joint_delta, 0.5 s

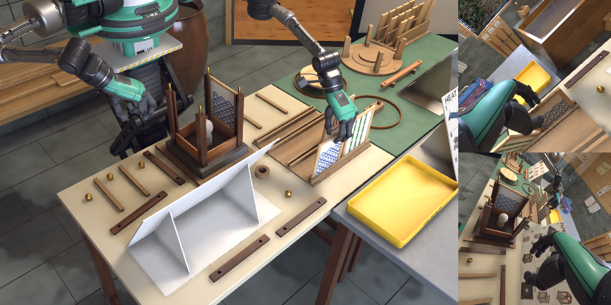R joints 79 79 -66 107 113 -72 -39, 433 -278 322, -1 0 -100, 41 91 -1, 38, tips 15 21 124, 24 73 125, 6 73 125, -10 40 66, -21 39 59. L joints 85 22 -95 36 87 -44 9, 718 217 166, -3 0 -100, -99 15 3, 24, tips 15 -27 124, 24 -66 126, 6 -66 125, -10 -41 66, -22 -39 60. Torso joints 324. Base. Camera 1241 -667 980, -55 49 -67, 66 75 1

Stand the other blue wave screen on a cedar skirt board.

R500500500500500500500501t500500500i500500499m499500499r500500500l500500500 L497498501498499503499478t502484497i498507498m499508497r500500500l500500500
